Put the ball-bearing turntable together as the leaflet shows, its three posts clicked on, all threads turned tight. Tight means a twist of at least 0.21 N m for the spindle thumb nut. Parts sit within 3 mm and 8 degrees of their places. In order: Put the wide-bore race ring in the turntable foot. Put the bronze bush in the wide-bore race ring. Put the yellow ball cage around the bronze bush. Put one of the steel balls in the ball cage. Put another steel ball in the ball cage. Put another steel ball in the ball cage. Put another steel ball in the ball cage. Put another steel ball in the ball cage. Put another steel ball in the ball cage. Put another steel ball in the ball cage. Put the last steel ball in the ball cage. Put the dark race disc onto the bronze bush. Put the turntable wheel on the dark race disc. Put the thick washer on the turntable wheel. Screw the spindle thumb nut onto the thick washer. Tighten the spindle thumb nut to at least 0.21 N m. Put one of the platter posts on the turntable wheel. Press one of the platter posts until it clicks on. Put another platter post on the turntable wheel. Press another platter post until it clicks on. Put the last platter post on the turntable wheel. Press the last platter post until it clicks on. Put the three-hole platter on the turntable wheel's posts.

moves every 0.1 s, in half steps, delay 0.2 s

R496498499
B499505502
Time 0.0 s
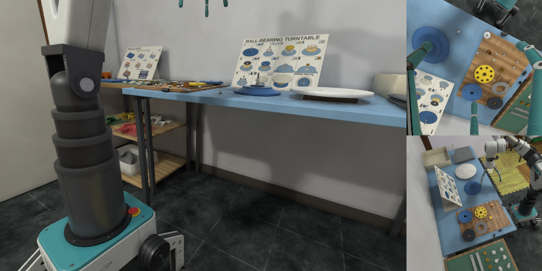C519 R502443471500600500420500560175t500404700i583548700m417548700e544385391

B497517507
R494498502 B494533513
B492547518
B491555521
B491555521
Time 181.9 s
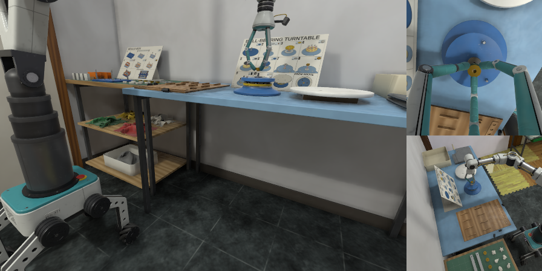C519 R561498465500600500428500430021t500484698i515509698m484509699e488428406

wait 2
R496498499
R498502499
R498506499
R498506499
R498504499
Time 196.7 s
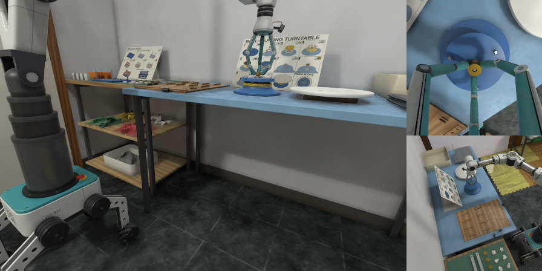C519 R561502465500600500472500404029t500479699i518510699m482510699e488428406

Rt500498500m499501500
R496498499499492498500t500498501i501501501
R496498499499452498500m499501501
R496496499500406500500i501501500
R496496499500368500500
R496496499500350500500e501500512
R496496499500342500500
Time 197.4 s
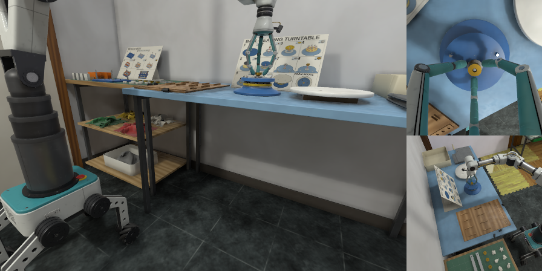C519 R561503465500600500491500400035t500476700i521512700m479512700e488428406

R495496497500340500500
R496496499500338500500
R498498499500338500500
R498496499500338500500e498502509
R496496499500340500500
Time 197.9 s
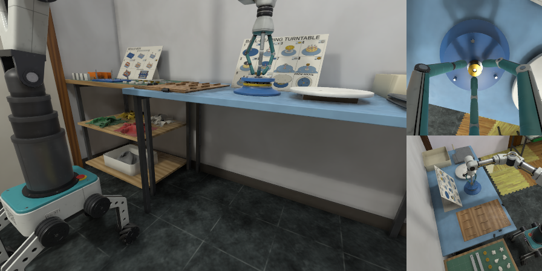C519 R561503465500600500581500441036t500476700i521512699m479512700e488429406

R496496499500340500500
R496496499500340500500
R498498499500338500500e499500511
R496498499500338500500
R496496499500338500500
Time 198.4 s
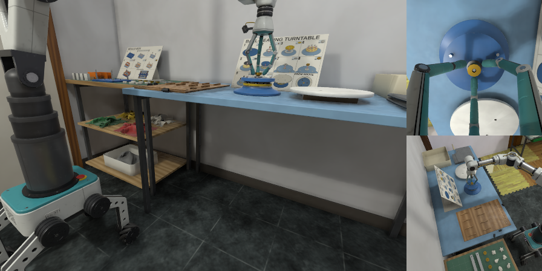C519 R561502465500600500590500544036t500476700i521512699m479512700e488429406

R496496499500338500500
R496496499500340500500
R496498499500340500500e501500512
R496496499500340500500
R496496499499338498500
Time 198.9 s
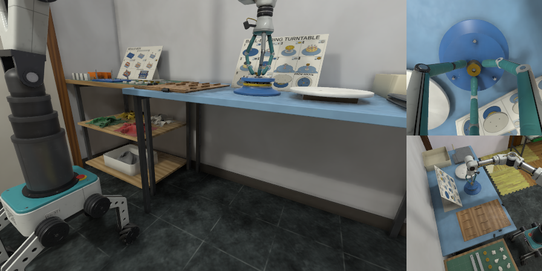C519 R561503465500600500503500600036t500476700i521512699m479512700e488430406

R496496499499338498500
R498498499500338500500e498504509
R498496499500338500500
R496496501500340500500
R496494499500340500500
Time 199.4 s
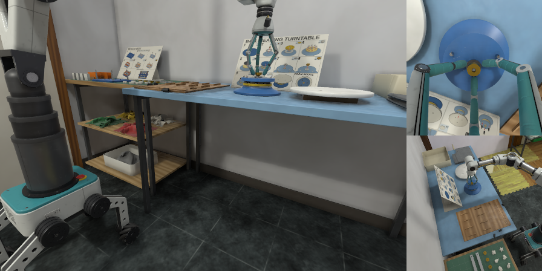C519 R561503464500600500413500550036t500476700i521512699m479512700e488430405

R496496499500348500500e501500512
R496496499500386500500
R496496499
R496496499
hold
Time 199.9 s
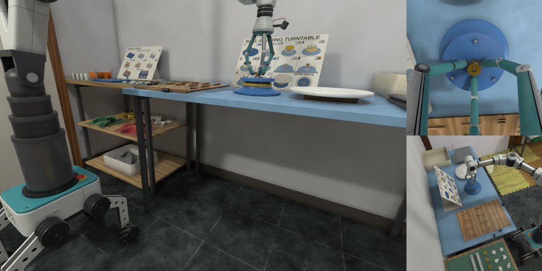C519 R561503465500600500413500452036t500476700i521512699m479512700e488430406

hold
hold
Rt500503500i498499500m503498500
Rt500509500i493496500m508496500
Rt500512500i490494500m510494500
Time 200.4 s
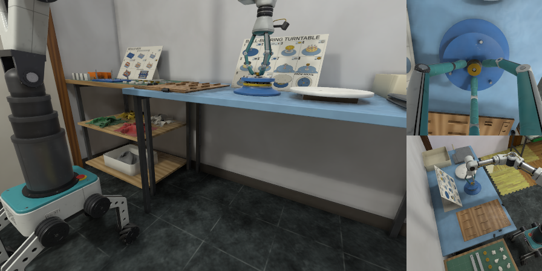C519 R561503465500600500419500441036t500476700i521512699m479512700e488430406

Rt500506500i491495500m505497500
Rt500504498i497498499m504498498
Rt500510496i489494495m512493495
Rt500516494i482490492m519489492
Rt500514495i485492494m515491494
R496496499500506500500m515491494
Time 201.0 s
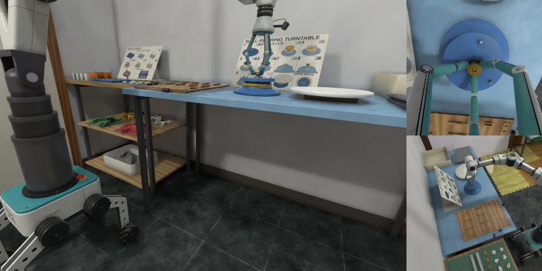C519 R561503465500600500419500441023t500482700i516509700m485509700e488430406

R496496499500544500500t500515495i484491494m518490493
R496496499500586500500t500516495i481490493m520488492
R496496499500622500500t500517494i479489492m521487491
R496496499499640498500t500515495i481492493m517487492e501498510
R496496499499648498500t500512496i484495494m513489494
